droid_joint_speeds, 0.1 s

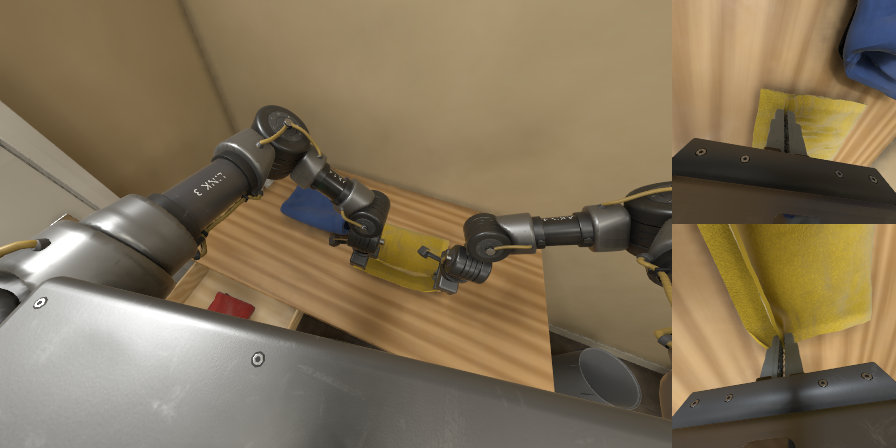R joints 81 31 -125 115 -56 -37 90, 435 -242 860, 24 -4 -97, 95 -17 24, 5. L joints 83 -6 -125 94 -56 -23 89, 457 -5 862, 24 -4 -97, 96 -17 24, 3. Torso joints 849. Base. Head 12 56. Camera 120 14 1533, 55 12 -83, 21 -98 0

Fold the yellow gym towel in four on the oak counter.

[-0.12, -0.06, -0.07, -0.16, 0.15, 0.01, -0.11, 1.00, -0.19, 0.01, 0.00, -0.13, 0.01, -0.08, -0.12, 1.00, 0.003, 0.000, 0.000, 0.00, 0.00, 0.00]
